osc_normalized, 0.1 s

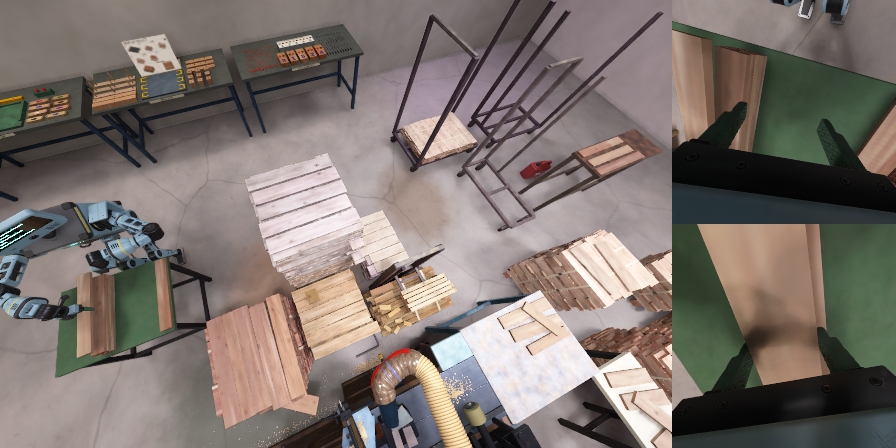R 603 -31 144, -2 2 -100, -2 100 2, 76. L 404 161 184, 0 -36 -93, 0 93 -36, 90. Base. Camera 1272 1393 1716, -36 18 -92, 39 92 2

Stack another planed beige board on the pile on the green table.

[0.008, 0.008, -0.061, -0.005, 0.000, -0.001, -0.20, -0.055, 0.038, 0.013, -0.017, 0.002, 0.002, -0.63, 0.000, 0.000, 0.000]
